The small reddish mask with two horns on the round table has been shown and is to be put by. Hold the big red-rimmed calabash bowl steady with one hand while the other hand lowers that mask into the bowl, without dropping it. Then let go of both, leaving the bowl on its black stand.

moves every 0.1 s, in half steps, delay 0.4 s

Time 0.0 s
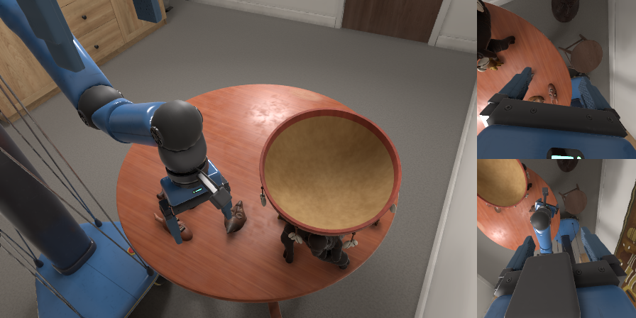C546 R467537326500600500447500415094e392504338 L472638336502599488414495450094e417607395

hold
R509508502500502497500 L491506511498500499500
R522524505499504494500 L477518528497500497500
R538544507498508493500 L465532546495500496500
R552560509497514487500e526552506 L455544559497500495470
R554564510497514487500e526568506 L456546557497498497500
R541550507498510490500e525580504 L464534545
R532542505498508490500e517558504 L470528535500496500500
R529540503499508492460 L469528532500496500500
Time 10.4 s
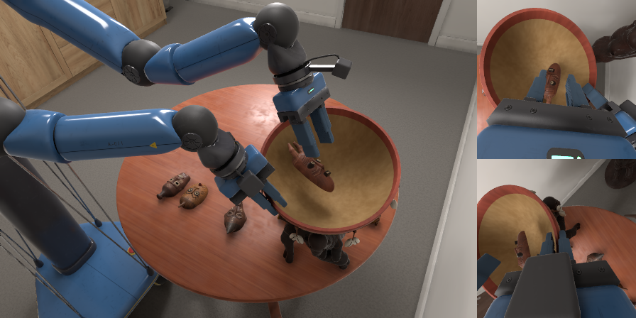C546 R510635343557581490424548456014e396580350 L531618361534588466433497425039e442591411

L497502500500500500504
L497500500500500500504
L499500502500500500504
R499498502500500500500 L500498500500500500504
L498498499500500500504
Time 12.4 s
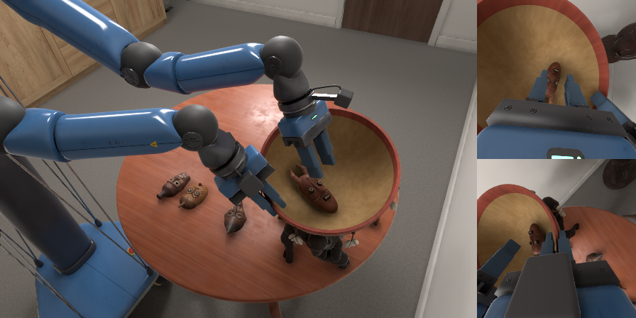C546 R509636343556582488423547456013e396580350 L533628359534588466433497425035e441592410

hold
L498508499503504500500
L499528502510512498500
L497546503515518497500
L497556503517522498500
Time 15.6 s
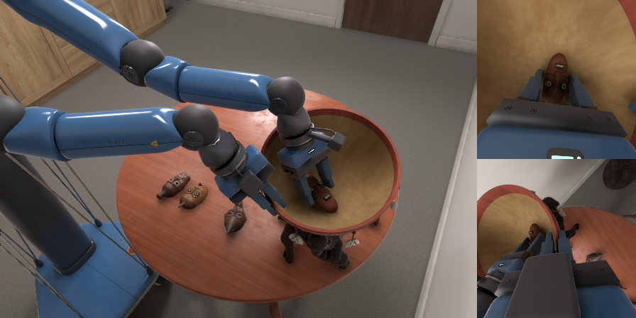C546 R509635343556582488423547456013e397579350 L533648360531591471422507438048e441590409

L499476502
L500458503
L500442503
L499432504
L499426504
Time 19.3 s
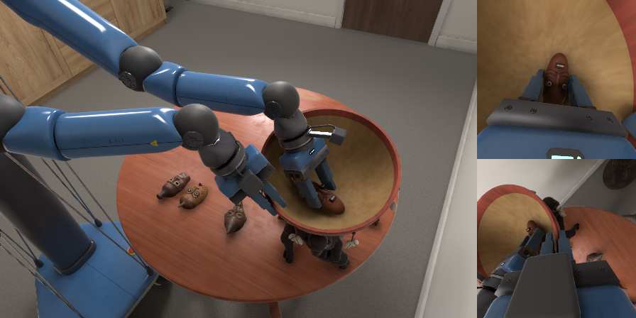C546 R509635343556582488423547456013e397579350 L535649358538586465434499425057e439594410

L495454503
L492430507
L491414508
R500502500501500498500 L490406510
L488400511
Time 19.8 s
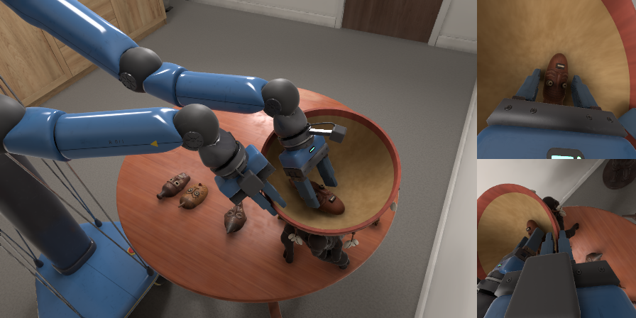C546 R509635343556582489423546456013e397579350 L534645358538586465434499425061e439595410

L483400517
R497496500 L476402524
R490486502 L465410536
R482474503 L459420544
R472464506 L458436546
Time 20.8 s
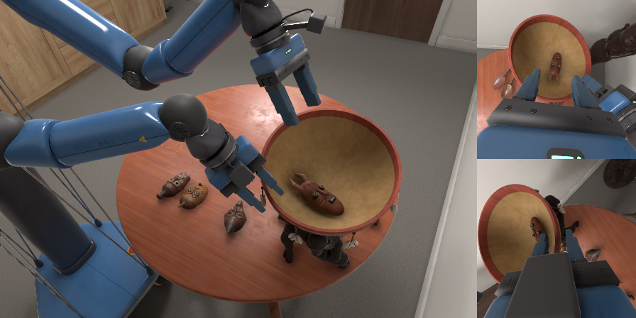C546 R505629344557581490424548456037e392588350 L522599371539585465434499425061e439596414

R485478503
hold
R500498500
hold
hold
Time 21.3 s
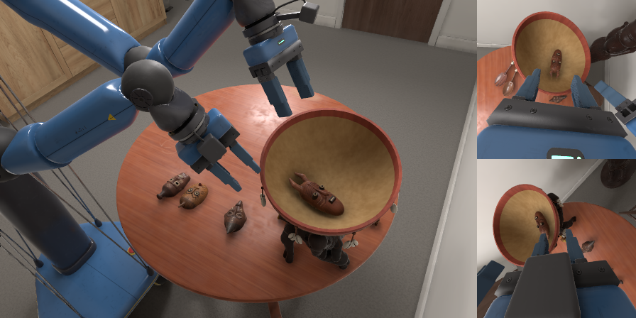C546 R496615346557581490424548456037e387597351 L520597373538586465434499425061e439597415

hold
hold
hold
L501500498
hold
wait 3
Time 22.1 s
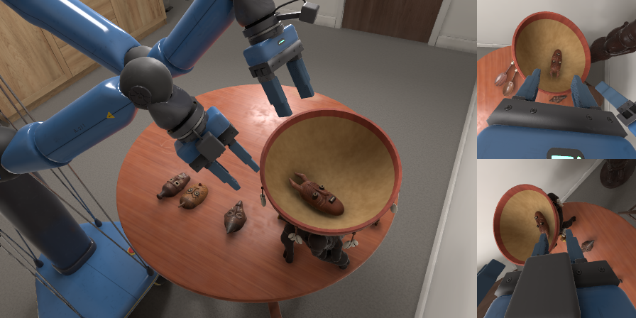C546 R495615346557581490424548456037e387597351 L520597373538586465434499425061e439597415

hold
hold
hold
hold
hold
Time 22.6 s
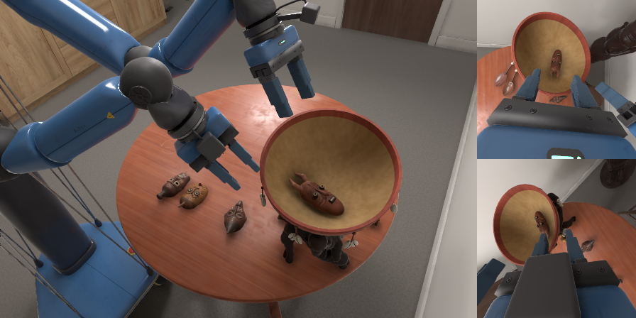C546 R495615346557581490424548456037e387597351 L520598373538586465434499425061e439597415

hold
hold
hold
hold
hold
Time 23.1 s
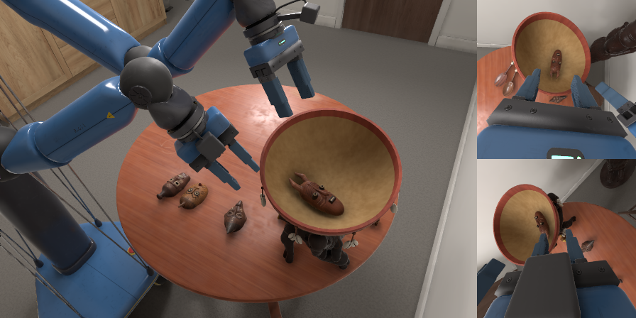C546 R495615346557581490424548456037e387597351 L520598373538586465434499425061e439597415

done
